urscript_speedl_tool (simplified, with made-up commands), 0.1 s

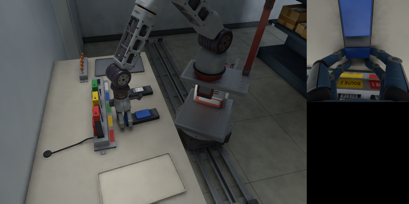R -133 725 692, 0 100 0, 32 0 -95, 53, tips 18 -34 146, 18 35 146, -18 27 145, -18 -26 145. Base. Camera 744, 0 66 75, 100 0 0

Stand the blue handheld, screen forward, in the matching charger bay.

speedl(in_tool([0.001, 0.002, -0.025, 0.00, 0.00, 0.00]), a=5)
rq_move(179)
set_thumb([0.000, 0.041, 0.002])
set_index([0.000, -0.041, -0.006])
set_middle([0.000, -0.036, -0.006])
set_ring([0.000, 0.036, -0.006])
set_base([0.000, 0.000, 0.00])
